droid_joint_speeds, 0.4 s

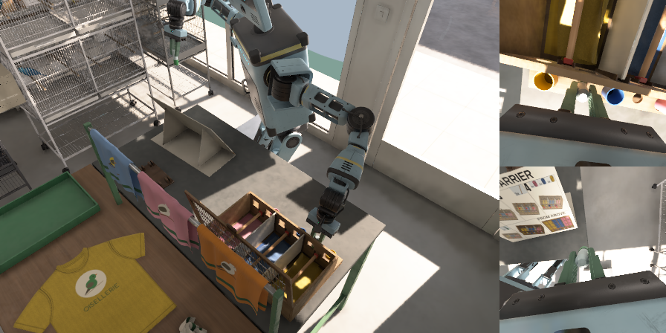R joints 138 67 -107 123 105 -81 20, 396 -283 364, 22 16 -96, 58 -82 0, 21. L joints 106 130 -119 88 92 -51 -13, 55 750 75, 19 11 -97, 50 -87 0, 21. Torso joints 497. Base. Camera 514 1390 1242, -20 -67 -72, -96 29 0

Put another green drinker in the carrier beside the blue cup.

[0.00, 0.00, 0.00, 0.00, 0.00, 0.00, 0.00, 0.85, 0.03, -0.02, -0.05, -0.03, 0.00, 0.03, -0.01, 0.84, 0.000, 0.000, 0.000, 0.000]
